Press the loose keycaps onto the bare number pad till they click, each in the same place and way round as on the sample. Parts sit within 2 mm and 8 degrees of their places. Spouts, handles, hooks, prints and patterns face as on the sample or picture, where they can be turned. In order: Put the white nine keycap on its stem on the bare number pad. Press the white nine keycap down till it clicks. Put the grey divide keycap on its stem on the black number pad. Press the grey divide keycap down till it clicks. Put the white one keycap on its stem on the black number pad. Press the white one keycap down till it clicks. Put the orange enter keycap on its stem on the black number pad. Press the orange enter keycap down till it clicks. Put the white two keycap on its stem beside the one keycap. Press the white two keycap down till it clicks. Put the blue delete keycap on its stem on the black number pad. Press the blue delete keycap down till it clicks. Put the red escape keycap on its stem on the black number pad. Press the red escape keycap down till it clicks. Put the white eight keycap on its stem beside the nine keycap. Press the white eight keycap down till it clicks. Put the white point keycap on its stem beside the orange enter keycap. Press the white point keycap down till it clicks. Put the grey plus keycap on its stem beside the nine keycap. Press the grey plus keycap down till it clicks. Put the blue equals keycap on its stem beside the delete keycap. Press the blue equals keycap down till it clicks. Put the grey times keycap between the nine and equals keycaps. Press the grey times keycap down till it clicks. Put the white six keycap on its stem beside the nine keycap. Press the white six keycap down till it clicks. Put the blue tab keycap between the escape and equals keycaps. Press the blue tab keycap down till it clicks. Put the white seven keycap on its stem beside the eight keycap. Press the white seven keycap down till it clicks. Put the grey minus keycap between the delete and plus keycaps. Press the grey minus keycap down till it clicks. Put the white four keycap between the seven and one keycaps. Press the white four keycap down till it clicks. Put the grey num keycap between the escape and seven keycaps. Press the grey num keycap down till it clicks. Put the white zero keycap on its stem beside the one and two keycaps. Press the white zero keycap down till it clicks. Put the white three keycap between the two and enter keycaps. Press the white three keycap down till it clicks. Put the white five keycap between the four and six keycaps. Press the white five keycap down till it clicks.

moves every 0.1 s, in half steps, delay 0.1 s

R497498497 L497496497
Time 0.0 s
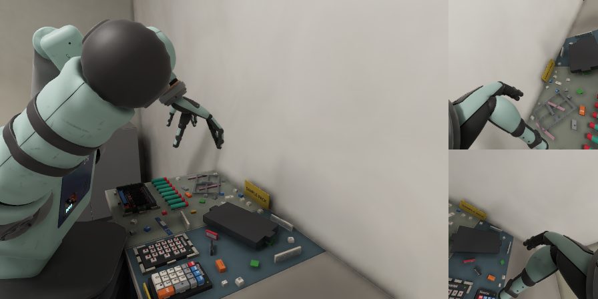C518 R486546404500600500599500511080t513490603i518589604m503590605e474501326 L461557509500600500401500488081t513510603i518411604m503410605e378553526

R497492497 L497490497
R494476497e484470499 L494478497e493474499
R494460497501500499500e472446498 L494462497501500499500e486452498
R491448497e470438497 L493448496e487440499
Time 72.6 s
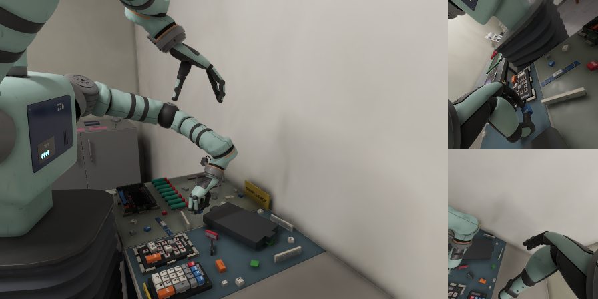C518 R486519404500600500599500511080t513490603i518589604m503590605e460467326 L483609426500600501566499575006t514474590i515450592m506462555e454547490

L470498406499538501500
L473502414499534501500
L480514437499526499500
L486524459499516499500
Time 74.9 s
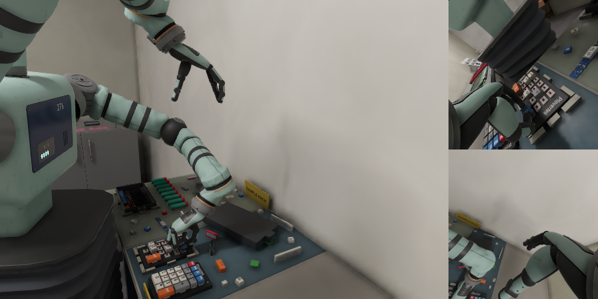C518 R486519403500600500599500511080t513490603i518589604m503590605e460467326 L476618402500600500587500549006t514474590i515450592m506462555e460555470

hold
hold
L500498500
hold
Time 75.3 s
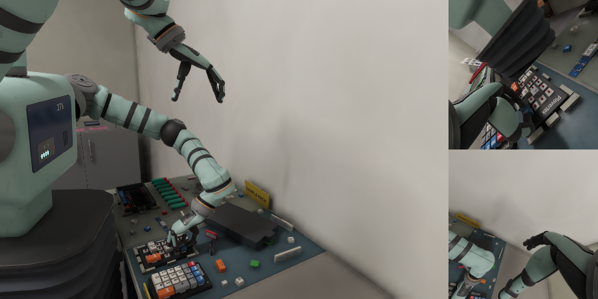C518 R486519403500600500599500511080t513490603i518589604m503590605e460467326 L476619402500600500587500549006t514474590i515450592m506462555e459556469

hold
L497498500501500499500t501497499i501503499
L497498500503500500500t500499500i500501500
L499496499503500500500t500501500i500499500
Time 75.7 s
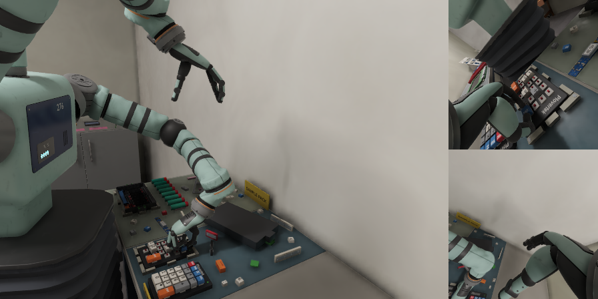C518 R486519403500600500599500511080t513490603i518589604m503590605e460467326 L476619402500600501587499549006t515474590i515450592m506462555e460556469

Lt500502500
L497490500t500502500i500498500
L499484501t500503500i500497500
L504488504504500501500t499506501i499493500m500500501
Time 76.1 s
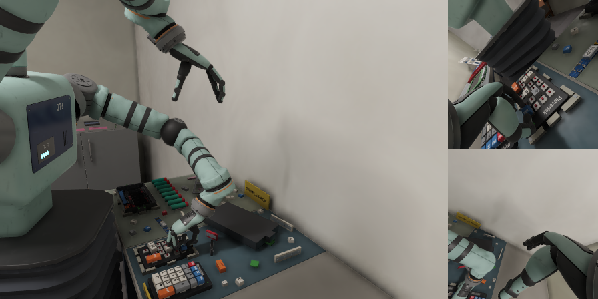C518 R486519403500600500599500511080t513490603i518589604m503590605e460467326 L476618402500600502587499549009t514476591i515447592m506462555e460554469

L512494508510500501500t499505500i499493499m500501504
L519496509514500500500m500500505
L520496511517500500500m500500505
L513498507514500500500i500499500m500500504
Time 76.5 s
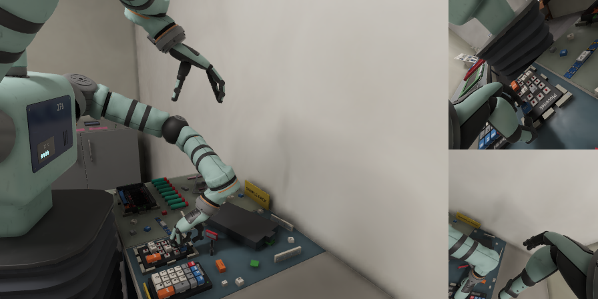C518 R486519403500600500599500511080t513490603i518589604m503590605e460467326 L480617405500599512587494549017t514481591i514441591m506463559e462552465

L506502503507500501500m500501503
L500508503503500500500
L499512501
L500518503503502497500
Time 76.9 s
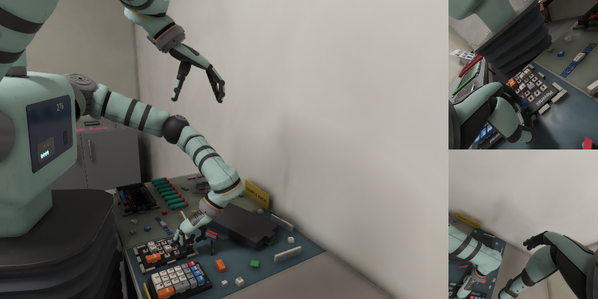C518 R486518403500600500599500511080t513490603i518589604m503590605e460467326 L481618405499599515587493549016t513481591i514441590m506464562e463551463

L502522504i499499503
L503522506
Li499498506
Li498497506
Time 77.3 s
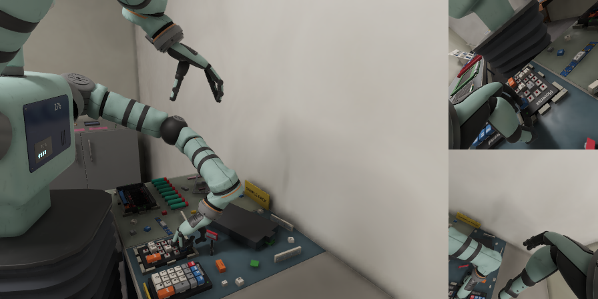C518 R486518403500600500599500511080t513490603i518589604m503590605e460467326 L481619405499599515587493548016t513481591i515442587m506464562e462552462

Li498497507
Li498496508
hold
Lt501497500i499498506
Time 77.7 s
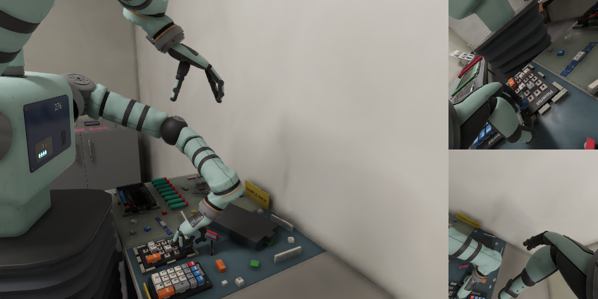C518 R486519403500600500599500511080t513490603i518589604m503590605e460467326 L481619405499599515587494548016t513481591i515442588m506464562e463552462

L504510507t501499500i499498503
L504494507t501494498i500503501m500500499
L502470504t501487495i501511497m500500497
L496450504t502481492i503518492e509464520
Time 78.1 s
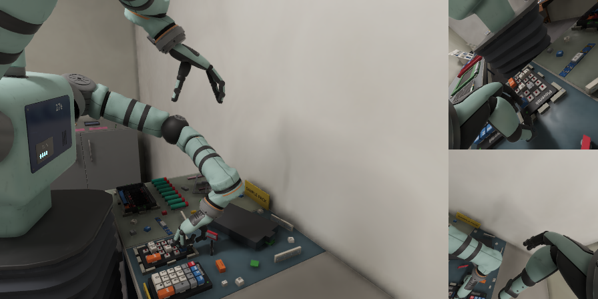C518 R487519403500600500599500511080t513490603i518589604m503590605e460467326 L482616406500599516587493548009t514475589i515445590m506464561e463550463

L485450516500500497500t502483493i503516493m500500497e505464532
L477464530497500497500t499508503i498493504m500500502
L468482552494500500500i498490506m500500502
L458494571493500502500t499512504i498490505
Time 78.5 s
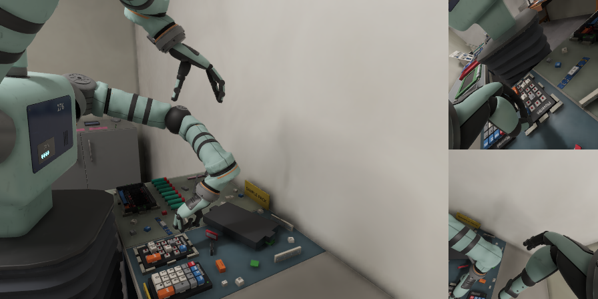C518 R486518403500600500599500511080t513490603i518589604m503590605e460467326 L477609413501599514587492548003t515471588i515448590m506464561e462545475

L451498583493502502500m500500502
L447498588493502502500t500502501
L446498589492502503500t500501501
L445500591492502503500
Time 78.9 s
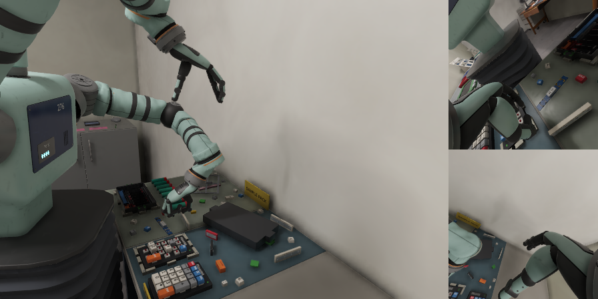C518 R487519404500600500599500511080t513490603i518589604m503590605e460467326 L466609432501600508588495548010t514477590i514444591m506464562e451544496

L445500588492502503500
L449504584493502502500
L458520571493500502500
L466536553
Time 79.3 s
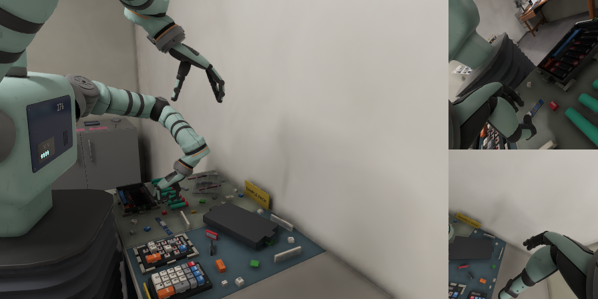C518 R486518404500600500599500511080t513490603i518589604m503590605e460467326 L456611450501600501588499547011t514477591i514444591m506464563e435543511

L478544532499502501500
L490546513
L497538503
L499528499
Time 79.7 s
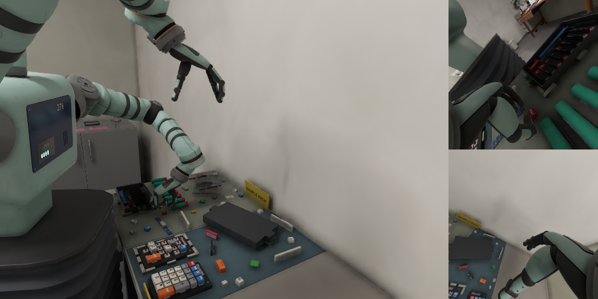C518 R486519404500600500599500511080t513490603i518589604m503590605e460467326 L453620454500600500589500546011t514477591i514444591m506464563e431547512

L497516497
L497506497
L499500499
hold
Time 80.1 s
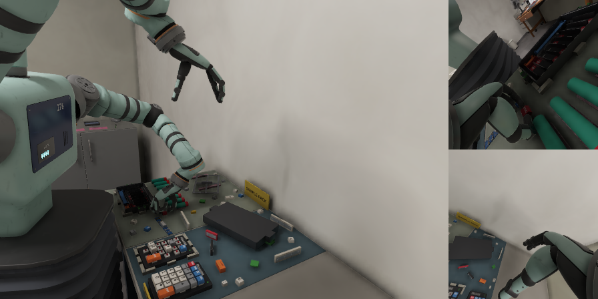C518 R486519404500600500599500511080t513490603i518589604m503590605e460467326 L453624454500600500589500547011t514477591i514444591m506464563e431550511

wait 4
L498496496
hold
hold
hold
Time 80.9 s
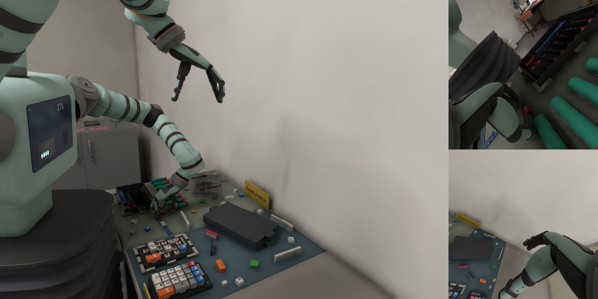C518 R486519404500600500599500511080t513490603i518589604m503590605e460467326 L453624454500600500589500546011t514477591i514444591m506464563e431550511

L499498499500494500500t500495500i500505500
L497498500500490500500
L497498500i501505500
Li501505500
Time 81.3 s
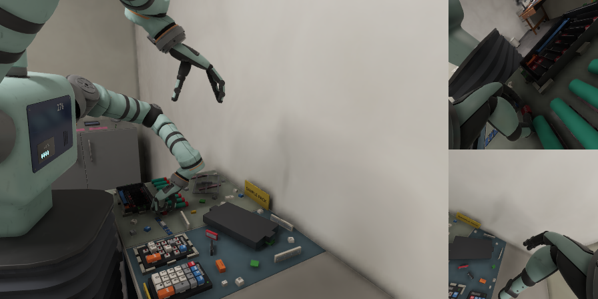C518 R486519404500600500599500511080t513490603i518589604m503590605e460467326 L453624454500600500586500550005t514473591i515448592m506464563e430550512

Lt500502499i500501499
Lt500499498i500503498m500500498
Lt501498498m500500497
Lt501496499
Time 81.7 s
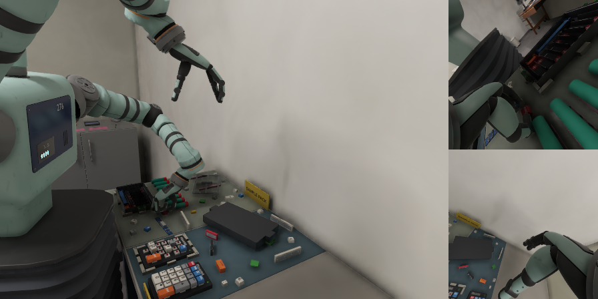C518 R486519404500600500599500511080t513490603i518589604m503590605e460467326 L453624454500600500586500550005t514474590i515450591m506464562e430550512

Li501503499m500500497
Lm500500497
hold
L499494499i500504499m500500497
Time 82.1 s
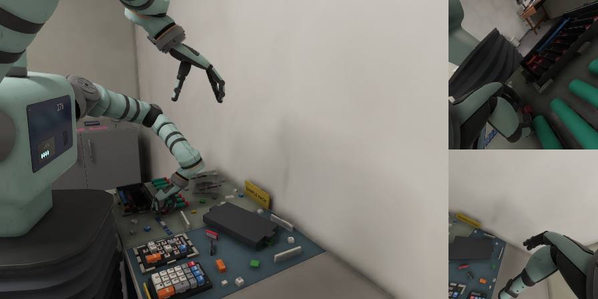C518 R486519404500600500599500511080t513490603i518589604m503590605e460467326 L453624454500600500586500550005t515474590i516450591m506464558e430550512

L499482499
L499466499
L500448494500502500500m500499498
L503436489500508500500
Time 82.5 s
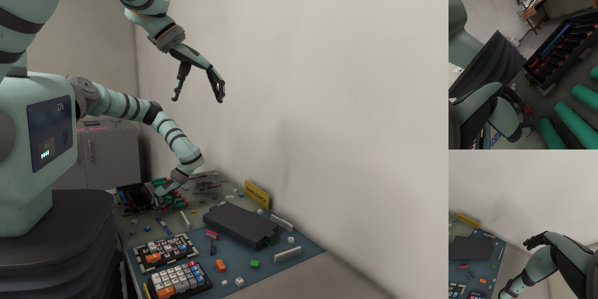C518 R486519404500600500599500511080t513490603i518589604m503590605e460467326 L453619454500600500587500550005t515474590i515450592m506464555e430548513

L508446477500524500500
L512464464500540500500
L518480451501554501500
L521492443501562501500
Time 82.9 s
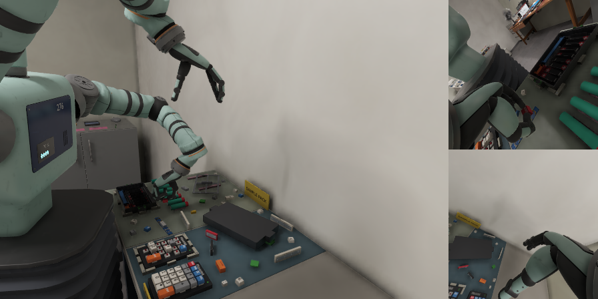C518 R486519404500600500599500511080t513490603i518589604m503590605e460467326 L456609447500600500597500523005t515474590i515450592m506463554e441543506

L522496441500566500500
L522496441500568500500
L521496440500566500500
L521498440500566500500
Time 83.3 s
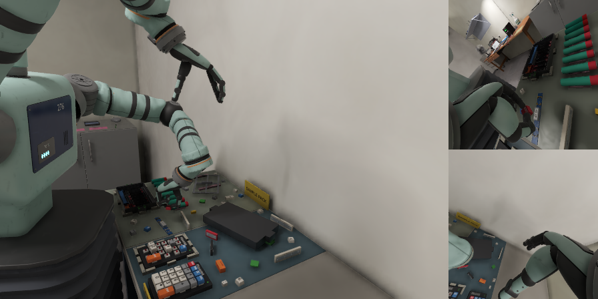C518 R487519403500600500599500511080t513490603i518589604m503590605e460467326 L461609436500600500597500478005t515474590i515450592m506463554e453544493

L522498441500568500500
L522496441500566497500
L521498443500562497500
L520502450500558500500
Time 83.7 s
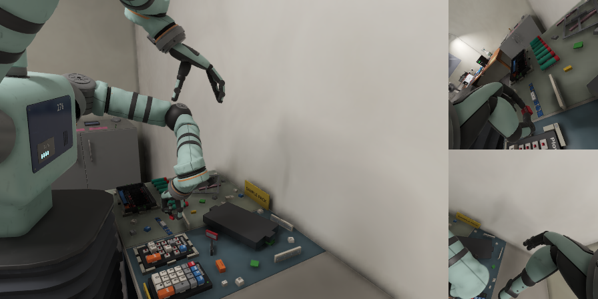C518 R486519403500600500599500511080t513490603i518589604m503590605e460467326 L466609423500600500574500432005t515474590i515450592m506463554e463543473

L513512463500544500500
L508522474499530499500
L503526489499516499500
L500524497
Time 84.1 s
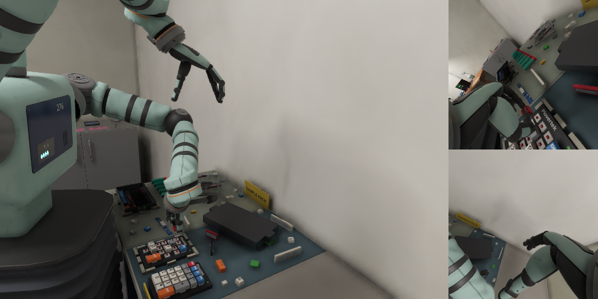C518 R486519403500600500599500511080t513490603i518589604m503590605e460467326 L469613415499600500550501413005t515474590i515450592m506463554e465546460

L497514500
L497504500
L497500500
hold
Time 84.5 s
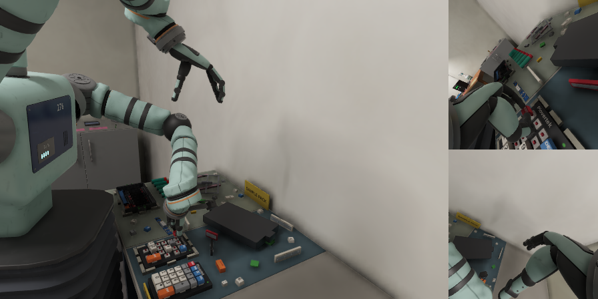C518 R486519403500600500599500511080t513490603i518589604m503590605e460467326 L469616415500600500550500413005t515474590i515450592m506463554e464549459

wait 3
L499498501
hold
L499498501
hold
hold
L497500500
L496506499500502500500
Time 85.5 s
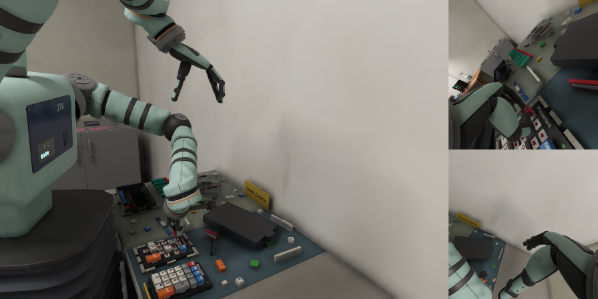C518 R486519403500600500599500511080t513490603i518589604m503590605e460467326 L469616415500600500550500413005t515474590i515450592m506463554e464549459

L496508499
L497508500
L497506500
L497504500
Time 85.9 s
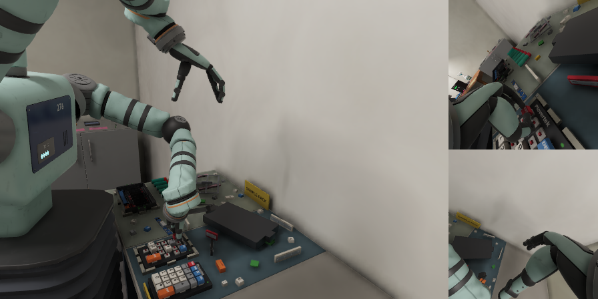C518 R486519403500600500599500511080t513490603i518589604m503590605e460467326 L469619415500600500549500413005t515474590i515450592m506463554e463551459

hold
hold
hold
L499498501500500497500t500498499i501502499
L497498500500500494500t500499500i500501500
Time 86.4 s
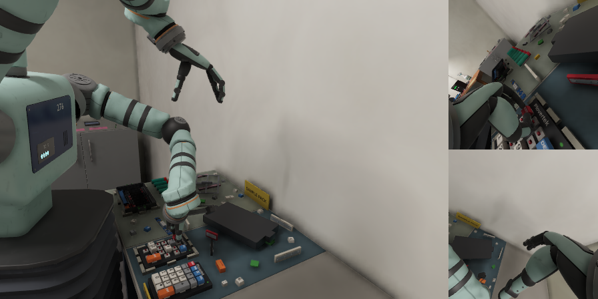C518 R486519403500600500599500511080t513490603i518589604m503590605e460467326 L469619415500600500549500413005t515474590i515450592m506463554e463552459

Lt500501500i500499500
L500496500t500502500i499498500
L500490500t500503500i500497500
L499484499t500503500i500497500
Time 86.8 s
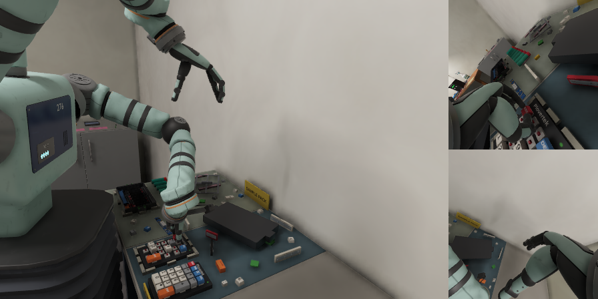C518 R486519403500600500599500511080t513490603i518589604m503590605e460467326 L469619415502600500549499413007t515476591i515449592m506463554e463552459

L501486493501500496500t499506501i499492500m500501503
L507492487500500492500t499504500m500500505
L509496481500500486500m500501506
L509498479501500482500m500500505
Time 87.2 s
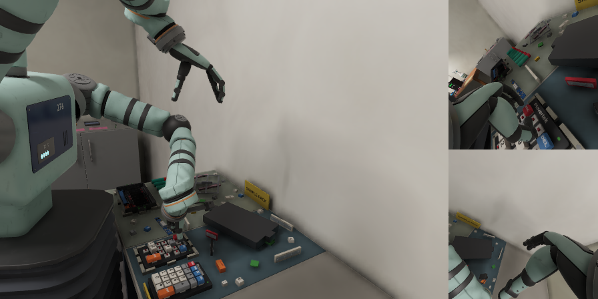C518 R486519403500600500599500511080t513490603i518589604m503590605e460467326 L470617412509600500549496413016t514481591i514441592m506463558e464550457

L507500484502500486500
L503504494501502493500m500500502
L501508499498502496500
L499512499
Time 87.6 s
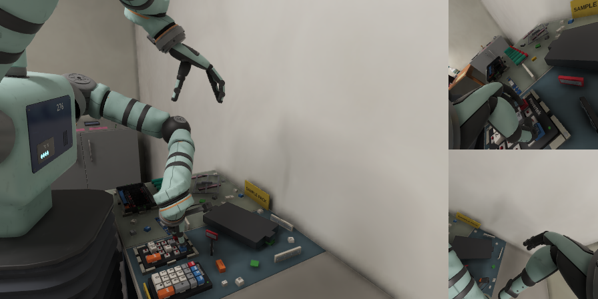C518 R486519403500600500599500511080t513490603i518589604m503590605e460467326 L472618410515599501548493412016t514481591i514440591m506464562e464550455

L499518499499500499500
L500522497
L500522497497500500500
L503520497i499499505
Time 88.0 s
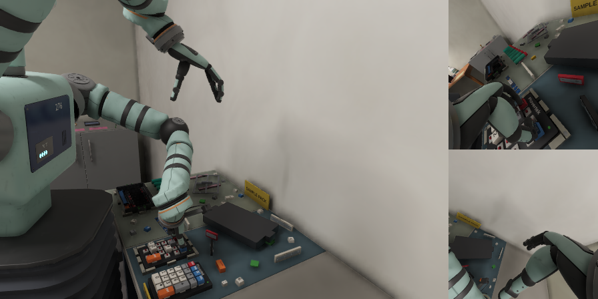C518 R486518404500600500599500511080t513490603i518589604m503590605e460467326 L472619410516599501548493412016t514481590i515441587m506464562e463552454

L503520497i498499506
Li498499507
Li499499508
Lt501500501
L501520496t501498500i499499506
